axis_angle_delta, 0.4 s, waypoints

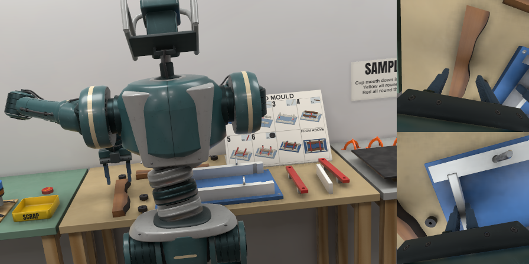R 313 37 944, 0 0 -100, 0 -100 0, 13. L 314 224 973, -1 0 -100, 8 -100 0, 63. Base. Camera -1257 -45 1550, 96 -2 -26, -4 -99 -9

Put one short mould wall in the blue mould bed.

right position: 0.0 0.0 -0.3; rotation: -0.55 -0.50 0.67 0.8; gripper: 3.0
left position: 0.0 0.0 0.0; rotation: 0.64 -0.34 -0.70 0.2
base: 0.0 0.0 0.0
